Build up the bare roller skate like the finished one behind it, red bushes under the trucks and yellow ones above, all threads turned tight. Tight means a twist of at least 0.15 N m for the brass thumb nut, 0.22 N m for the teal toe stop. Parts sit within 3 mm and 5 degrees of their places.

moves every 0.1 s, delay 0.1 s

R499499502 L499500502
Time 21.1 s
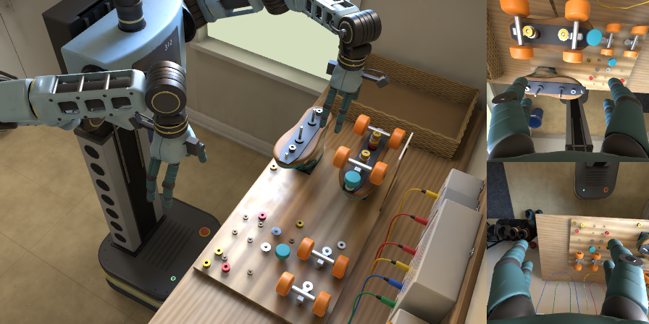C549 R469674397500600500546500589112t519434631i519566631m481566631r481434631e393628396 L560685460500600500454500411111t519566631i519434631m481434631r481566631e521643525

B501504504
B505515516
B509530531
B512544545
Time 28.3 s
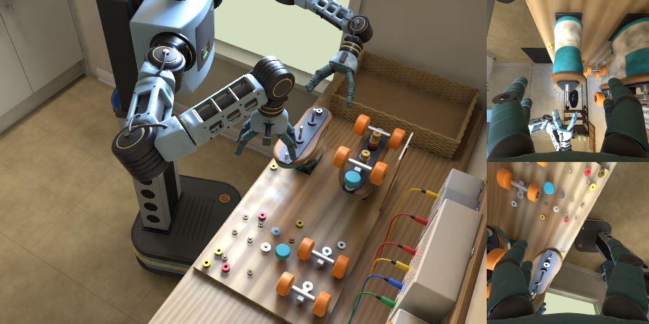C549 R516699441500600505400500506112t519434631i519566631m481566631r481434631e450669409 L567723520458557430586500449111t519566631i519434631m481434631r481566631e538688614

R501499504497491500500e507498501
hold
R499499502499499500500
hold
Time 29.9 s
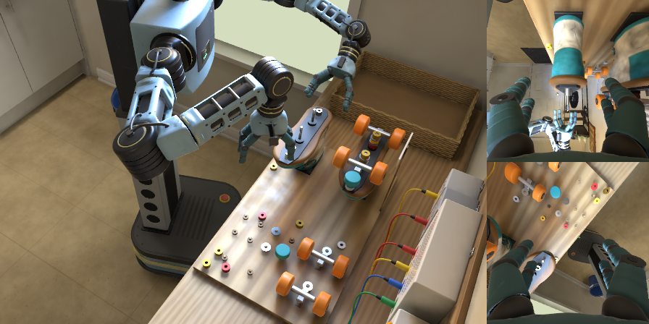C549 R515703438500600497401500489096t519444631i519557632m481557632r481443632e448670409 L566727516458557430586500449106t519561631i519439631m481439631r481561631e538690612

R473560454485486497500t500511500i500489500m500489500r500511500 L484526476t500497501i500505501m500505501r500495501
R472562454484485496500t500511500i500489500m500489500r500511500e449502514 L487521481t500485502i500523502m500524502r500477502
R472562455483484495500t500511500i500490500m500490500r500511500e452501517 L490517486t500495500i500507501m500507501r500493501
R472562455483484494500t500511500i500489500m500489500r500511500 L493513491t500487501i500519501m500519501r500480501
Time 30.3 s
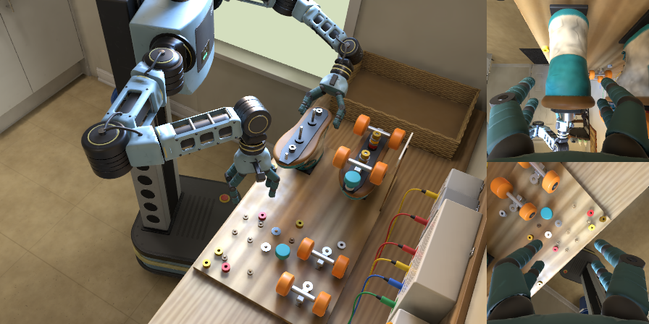C549 R507724422505598483403500475071t519457631i519545632m481545632r481455632e430671412 L560736507458557430586500448089t519554632i519448632m481448633r481552632e538694607

R472562455484484494500t500512500i500489500m500489500r500511500 L494509494t500508499i500489498m500489498r500511498
R474559457486486494500t500512499i500489499m500489499r500511499 L496505496t500508499
R476554461489489495500t500506499i500488499m500488499r500512499 L497504497i500486497m500486497r500515497
R481542470492492496500t500505500i500494500m500494500r500506500 Li500494498m500494498r500506498
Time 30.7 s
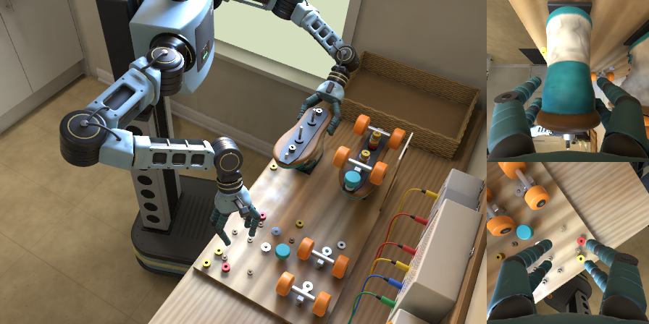C549 R498745407515593468409500458045t519472631i519533631m481533631r481468631e417669418 L558740504458557430586500449086t519553632i519450633m481449633r481551632e538696605

R486530479495495497500i500495500m500495500r500505500 L499501500r500501499
R493517489497497498500t500503499i500496499m500496499r500504499 Lr500499500
Rt500511497i500482495m500482495r500518495
R499501500t500504499i500495499m500495499r500505499
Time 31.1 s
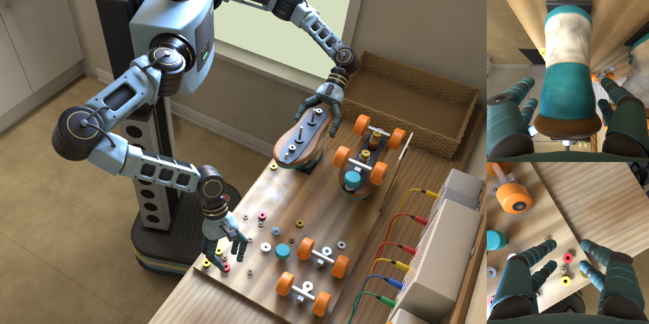C549 R493757398521590462413500452032t519477631i519525631m481525631r481475631e416668419 L558740504458557430586500449095t519555632i519444631m481444631r481557631e538696605

Rt500497501i500502501m500502501r500498501
Rt500494502
hold
hold
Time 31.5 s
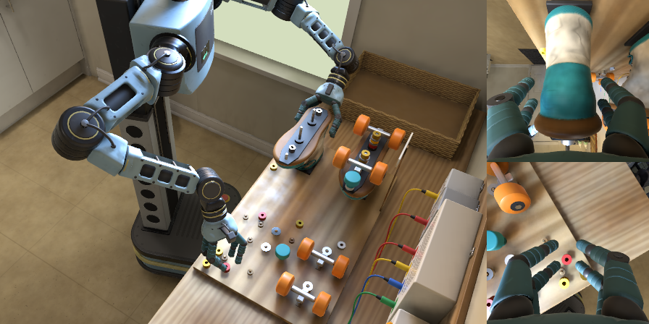C549 R493757397522590462413500451027t519478631i519521630m481521630r481479630e416668419 L558740504458557430586500449095t519555632i519444631m481443631r481556631e538696605

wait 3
R500499501
hold
hold
Lt500496499i500506500m500506500r500494500
hold
Lt500496499i500506500m500506500r500494500
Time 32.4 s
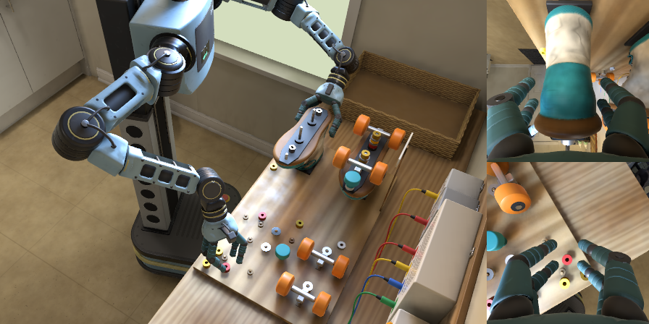C549 R493757397522590462413500451030t519477631i519523631m481523631r481478631e416668419 L558740504458557430586500449093t519555631i519445631m481445631r481556631e538696605

Lt500494500i500506500m500506500r500494500
Lt500494500i500506500m500506500r500494500
Lt500494500i500506500m500507500r500494500
Lt500494500i500506500m500506500r500494500
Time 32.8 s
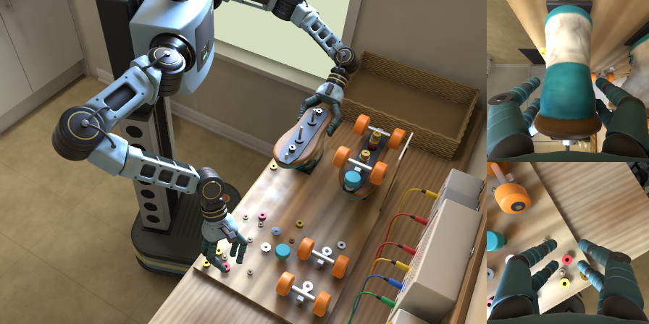C549 R493757397522590462413500451030t519477631i519523631m481523631r481478631e416668419 L558740504458557430586500449079t519547631i519452631m481452631r481548631e538696605

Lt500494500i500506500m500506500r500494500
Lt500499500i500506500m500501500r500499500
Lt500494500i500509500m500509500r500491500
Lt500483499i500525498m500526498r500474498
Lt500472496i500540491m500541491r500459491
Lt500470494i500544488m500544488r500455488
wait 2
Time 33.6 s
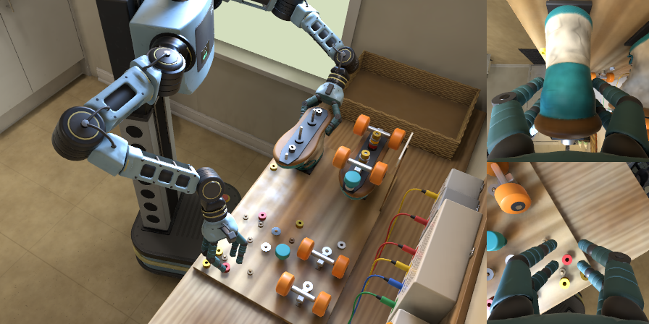C549 R493757397522590462413500451030t519477631i519523631m481523631r481478631e416668419 L558740504458557430586500449067t519542631i519459631m481458631r481543631e538696605

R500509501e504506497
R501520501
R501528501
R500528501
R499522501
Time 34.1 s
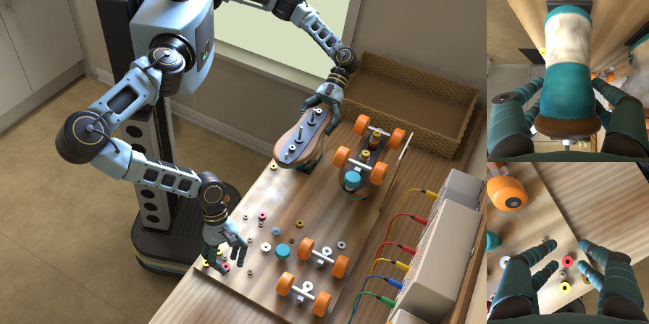C549 R494763397522590462413500451030t519477631i519523631m481523631r481478631e419670417 L558740504458557430586500449066t519541631i519459631m481458631r481542631e538697605

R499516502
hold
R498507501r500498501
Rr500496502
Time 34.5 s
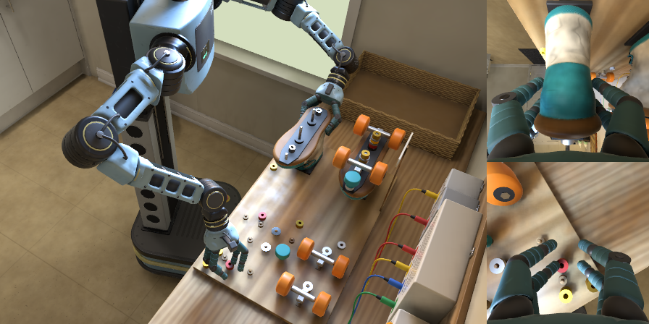C549 R494768398522590462413501451030t519477631i519523631m481523631r481479630e422671416 L558740504458557430586500449066t519541631i519459631m481458631r481542631e538696605

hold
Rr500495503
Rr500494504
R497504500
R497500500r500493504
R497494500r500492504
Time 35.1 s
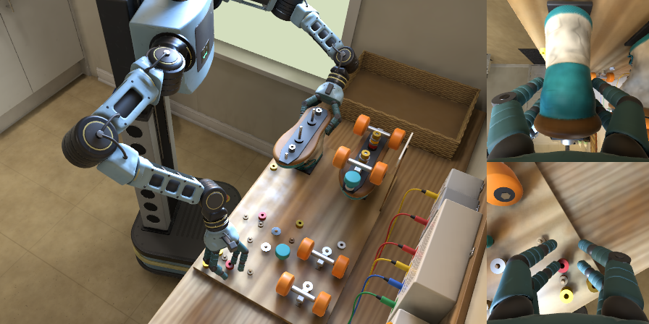C549 R495768398523590463413502451030t519477631i519523631m481523631r481480629e422671416 L558740504458557430586500449066t519541631i519459631m481458631r481542631e538697605

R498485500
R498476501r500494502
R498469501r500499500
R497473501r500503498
